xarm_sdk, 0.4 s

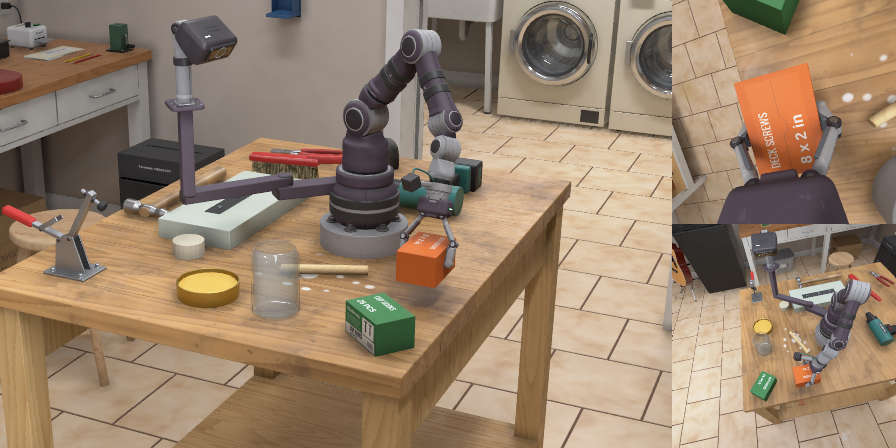R 277 3 914, 29 -29 -91, -71 -71 0, 70. Camera 1873 -749 1629, -88 32 -35, 34 94 1
arm.set_servo_cartesian([277.0, 3.2, 913.8, -180.0, -24.0, -45.2])
arm.set_gripper_position(643)

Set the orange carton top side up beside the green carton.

arm.set_servo_cartesian([301.1, -31.4, 872.5, -180.0, -24.3, -45.2])
arm.set_gripper_position(847)
